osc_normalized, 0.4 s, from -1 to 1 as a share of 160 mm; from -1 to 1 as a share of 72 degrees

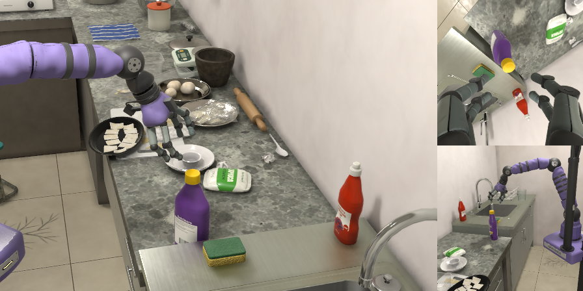R 484 401 341, 34 32 -88, -17 95 28, 71, tips 19 -43 146, 18 44 146, -18 43 146, -18 -43 146. Camera 1230 -787 1126, -41 77 -49, 87 49 3

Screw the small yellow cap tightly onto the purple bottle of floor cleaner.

done
